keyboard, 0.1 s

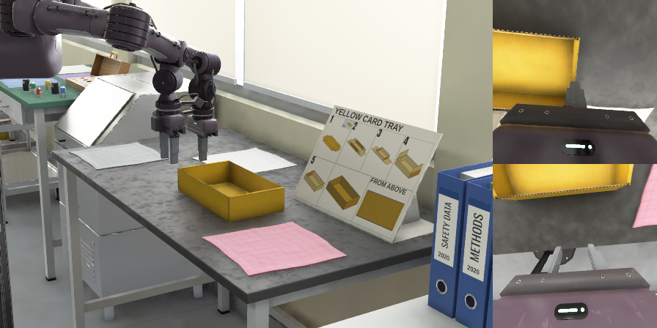R -206 557 2001, -1 100 0, 51 1 -86, 51. L -130 628 2259, 0 100 0, -51 0 86, 0. Base. Camera 1523, 0 28 96, 100 0 0

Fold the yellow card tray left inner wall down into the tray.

L> f5 s1
